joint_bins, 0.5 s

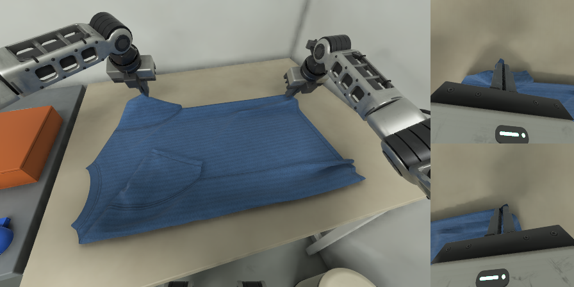R joints 64 23 -40 52 45 -73 3, 686 -263 490, 47 8 -88, 17 -99 0, 6. L joints 82 35 -80 74 62 -74 47, 637 223 536, 46 5 -89, 11 -99 0, 3. Torso joints 352. Base. Head 0 48. Camera 119 0 857, 67 0 -74, 0 -100 0

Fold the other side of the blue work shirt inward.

124 146 126 163 138 111 140 17 147 145 126 176 141 100 156 1 123 128 128 128 128 128
